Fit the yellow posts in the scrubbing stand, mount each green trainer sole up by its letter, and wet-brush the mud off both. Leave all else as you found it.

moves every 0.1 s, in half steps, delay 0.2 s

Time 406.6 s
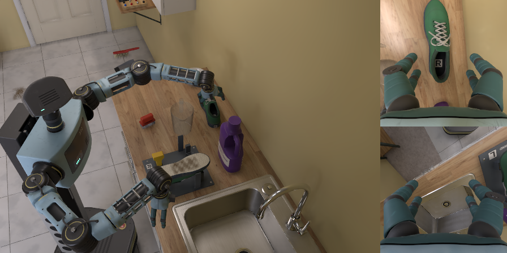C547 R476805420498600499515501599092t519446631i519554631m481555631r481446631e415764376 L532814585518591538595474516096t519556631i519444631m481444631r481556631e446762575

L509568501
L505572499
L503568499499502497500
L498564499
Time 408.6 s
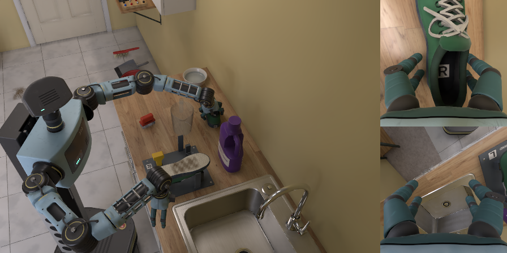C547 R476805420498600499515501599092t519446631i519554631m481555631r481446631e415764376 L534840585519591537595474515073t519544631i519454631m481452631r481546631e448774572

Lt500499500i500505500m500504500r500495500
Lt500501500i500505500m500499500r500495500
Lt500501500i500505500m500499500r500495500
Li500505500r500495500
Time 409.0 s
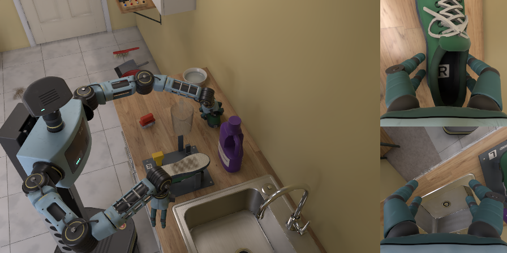C547 R476805420498600499515501599092t519446631i519554631m481555631r481446631e415764376 L534840585519591537595474515066t519542631i519459631m481455631r481541631e448774572

Li500505500r500501500
Li500505500r500501500
Lt500494500i500508499m500509500r500491499
Lt500483498i500523495m500525498r500474495
Lt500474495i500537488m500539492r500461488
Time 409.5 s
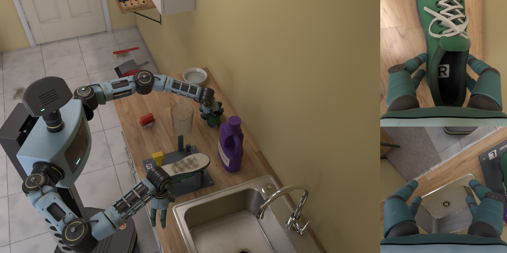C547 R476805420498600499515501599092t519446631i519554631m481555631r481446631e415764376 L534840585519591537595474515062t519543631i519464631m481454631r481540631e448774572

Lt500473494i500540485m500542490r500459486
Lr500462487
Lt500477495
Lr500465488
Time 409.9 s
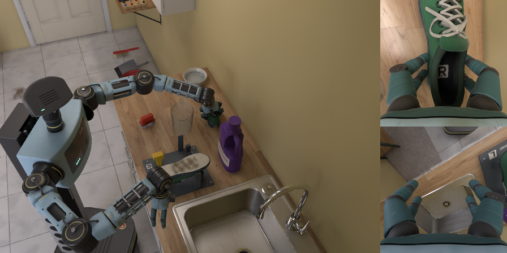C547 R476805420498600499515501599092t519446631i519554631m481555631r481446631e415764376 L534840585519591537595474515050t519535630i519469631m481460631r481532630e448774572

Lt500479496
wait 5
L494494499
hold
hold
hold
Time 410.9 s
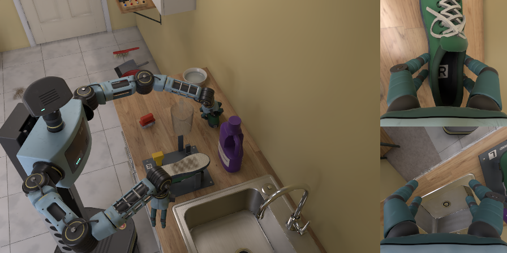C547 R476805420498600499515501599092t519446631i519554631m481555631r481446631e415764376 L534840586519591537595474515049t519535630i519469631m481461631r481532630e448774572

R500494504504504500500t500498500i500502500m500502500r500498500 L495472497
R503486511511510501500 L494446494
R509476524520518502500 L491410488500502500500e495456509
R513466533527524502500 L483384481496504500500e490444517
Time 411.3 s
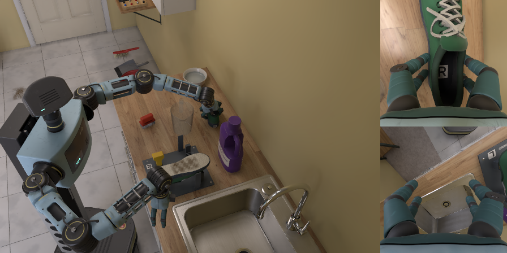C547 R476804421498600501517499599095t519444631i519555631m481556631r481444631e416764376 L534837585519591537595474515049t519535630i519469631m481461631r481532630e448772573

R517458542534532501500 L471366463487508502500e477438528
R521452549540536502500 L456362445480514502500e466440538
R523450552542538503500 L442364428473520503500
R523448552544540504500 L435368417468522503500
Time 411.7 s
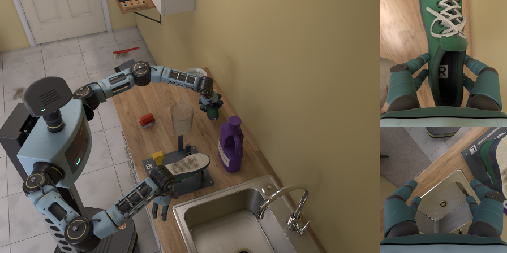C547 R480798428498598519533483593096t519444631i519556631m481556631r481444631e417764378 L531817580520593531596475513049t519535630i519469631m481461631r481532630e443762579

R523448552545540503500 L431370412464524502500
R525448553545540503500 L430372409463526504500
R524448555545540503500 L430372409461526503500
R524448555545540503500 L430374409461526503500
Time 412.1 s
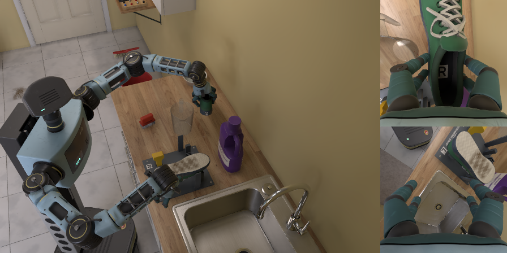C547 R484789437503591542553463576096t519444631i519556631m481556631r481444631e419765379 L520796566522597509597477505049t519535630i519469631m481461631r481532630e436756586

R522448554545540503500 L429376406460526502500
R522448554545540503500e499506497 L430376405458526501500
R521450556545540503500 L431378403456528500500
R521448556545540503500 L432380401454528499500e493476496
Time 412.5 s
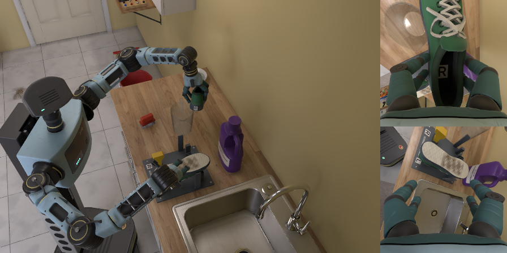C547 R489780447513578561569448550096t519444631i519556631m481556631r481444631e419766379 L509776551521597484598478495049t519535630i519469631m481461631r481532630e433752588

R521448556545542503500 L434384398449530496500e495480497
R521450556545540503500 L434386393445530496500
R519454552542538503500 L438394386435530493500
R517458547538534501500 L445406383427530491500
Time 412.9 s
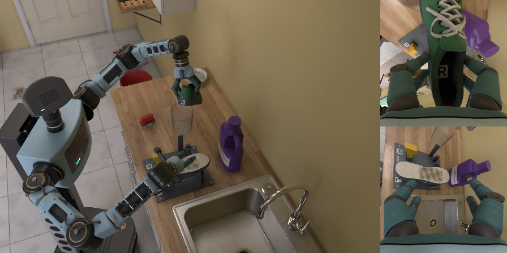C547 R494772457528561574579441519096t519444631i519556631m481556631r481444631e418767378 L499757534517588455596474486049t519535630i519469631m481461631r481532630e431749588

R513466537530526501500 L458434384419528488500
R509474528523520500500 L474464388412526484500
L496506399408520484500
R500492507 L516546412405514485500
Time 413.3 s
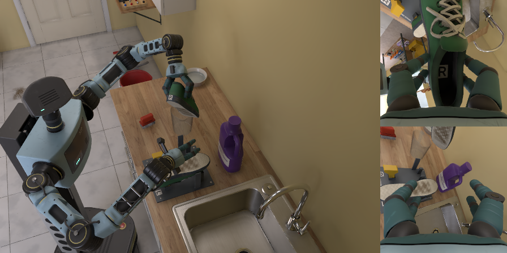C547 R497765464540548578581441495096t519444631i519556631m481556631r481444631e418768378 L492745513512560421591462484049t519535630i519469631m481461631r481532630e431754591

L537584427406508488500e496600519
L550606441411500491500
L552604458428496493500
L544588472446492494500
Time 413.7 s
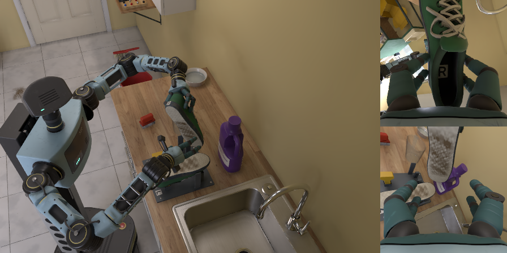C547 R497764465542545578580441491096t519444631i519556631m481556631r481444631e418768378 L496755499507511401587450500049t519535630i519469631m481461631r481532630e430770594

L525556484467494497500
L511530493
hold
L497500498
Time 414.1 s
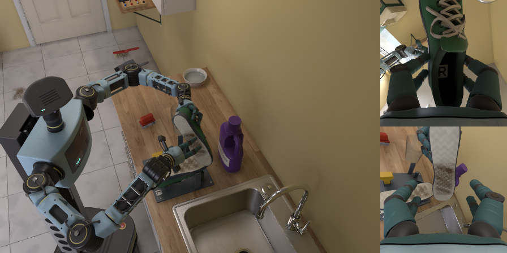C547 R498765465542545579580441491096t519444631i519556631m481556631r481444631e418768378 L502766496510487401586451515049t519535630i519469631m481461631r481532630e432781592

hold
hold
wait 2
R498500496
hold
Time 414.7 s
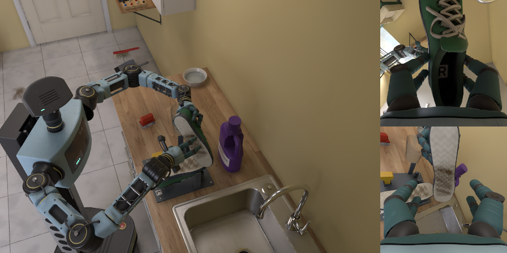C547 R497765465542545579580441491096t519444631i519556631m481556631r481444631e418768378 L502766496510486401586451515049t519535630i519469631m481461631r481532630e432781592

hold
hold
hold
B500501500
B496508500
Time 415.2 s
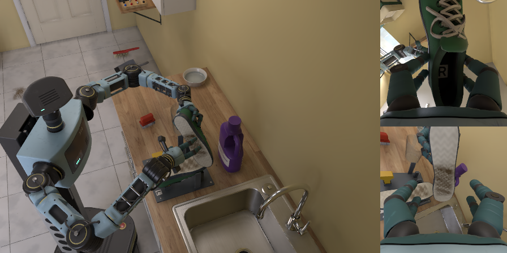C547 R498765465542545579580441491096t519444631i519556631m481556631r481444631e418768378 L502766496510487401586451515049t519535630i519469631m481461631r481532630e432781592

B488521499
Lt500480496m500537489r500467489 B481534498
B477542497
B476544498
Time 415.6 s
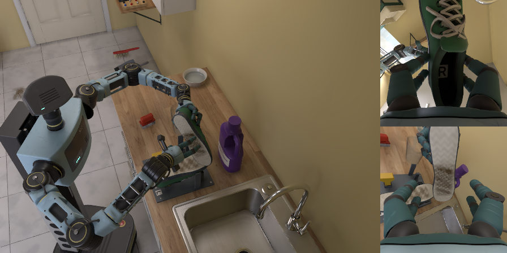C547 R495765471542545579580441490096t519444631i519556631m481556631r481444631e414768386 L499766502510487401586451515049t519535630i519469631m481461631r481532630e429781601

L498498503498500499500 B478540498
B484531498
B491517499
hold
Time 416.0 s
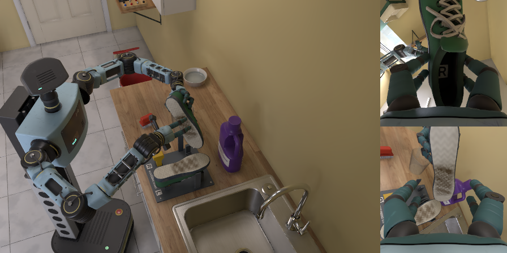C547 R487764493543546578580441491096t519444631i519556631m481556631r481444631e407768405 L492766524509486401586451515049t519535630i519469631m481461631r481532630e424781619

hold
hold
hold
hold
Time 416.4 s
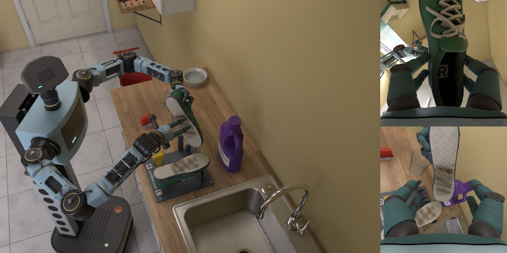C547 R488765491543545578580441490096t519444631i519556631m481556631r481444631e407769406 L492766521509487401586451514049t519535630i519469631m481461631r481532630e424781620

hold
hold
hold
hold
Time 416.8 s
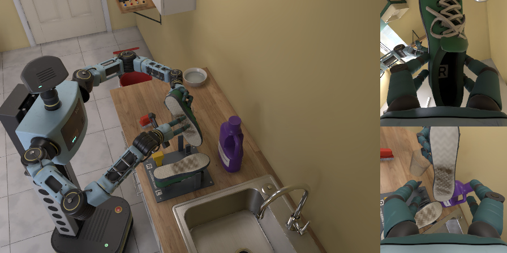C547 R487765493543545578580441490096t519444631i519556631m481556631r481444631e407768406 L492766524509486401586451515049t519535630i519469631m481461631r481532630e423781620

hold
hold
hold
hold
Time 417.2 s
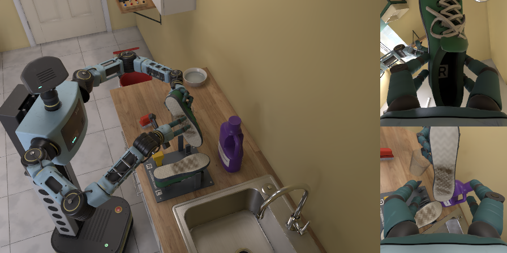C547 R487765492543545578580441490096t519444631i519556631m481556631r481444631e407768406 L492766523509486401586451515049t519535630i519469631m481461631r481532630e423781620

R504508514
R514516529
R522528550
R530534561
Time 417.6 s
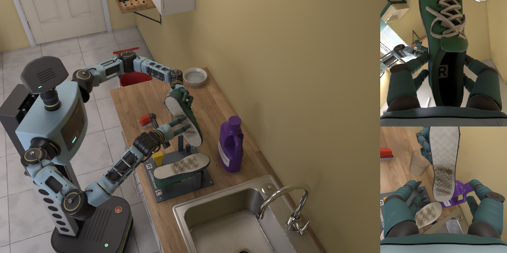C547 R488766494543545578580441490096t519444631i519556631m481556631r481444631e408769407 L492766523509486401586451515049t519535630i519469631m481461631r481532630e423781620

R529534563
R527530554
R522526547500500500500
R516522537
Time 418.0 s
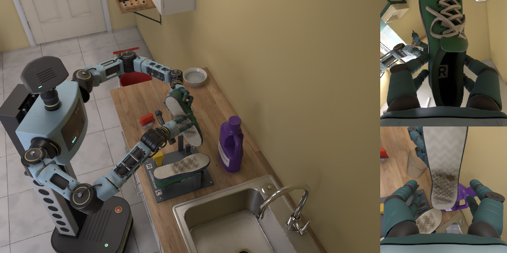C547 R494771504543546578580441490096t519444631i519556631m481556631r481444631e414770414 L492766523509486401586451515049t519535630i519469631m481461631r481532630e423781620

R509514524
R503506511
hold
Rt500506500i500495500m500495500r500505500
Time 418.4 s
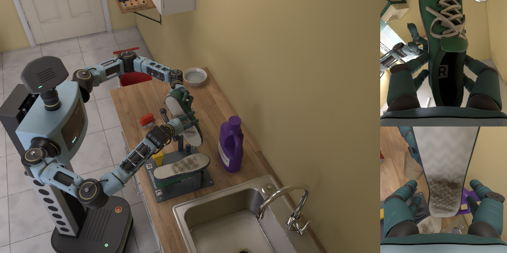C547 R496774509542546578581441491096t519444631i519556631m481556631r481444631e416771419 L492766523509486401586451515049t519535630i519469631m481461631r481532630e423781620

hold
Rt500506500i500495500r500505500
Rt500506500i500495500m500495500r500505500
Rt500506500i500495500m500495500r500505500
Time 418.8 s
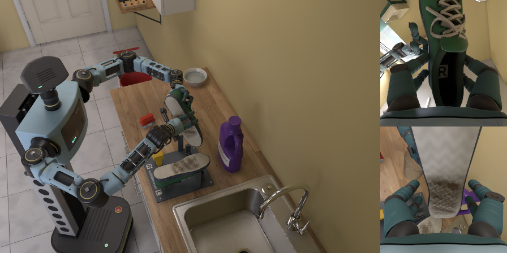C547 R496775509542546578580441491086t519449631i519552631m481552631r481448631e416771419 L492766523509486401586451515049t519535630i519469631m481461631r481532630e423781620

Rt500506500i500495500m500495500r500505500
Rt500506500i500495500m500495500r500505500
Rt500506500i500495500m500495500r500505500
Rt500506500i500495500m500495500r500505500
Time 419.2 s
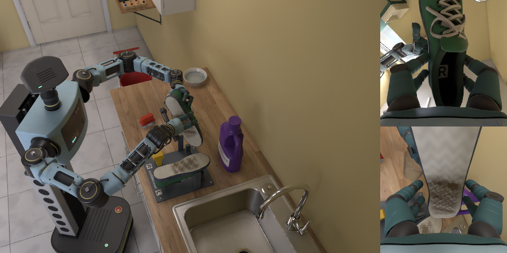C547 R496775509542546578580441491074t519457631i519547631m481547631r481453631e416771419 L492766523509486401586451515049t519535630i519469631m481461631r481532630e423781620

Rt500501500i500495500m500501500r500505500
Rt500501500i500498500m500498500r500502500
Rt500512499i500483499m500482499r500517499
Rt500522497i500467495m500465495r500532495
Rt500529494i500457489m500456490r500543489
hold
hold
R497498498
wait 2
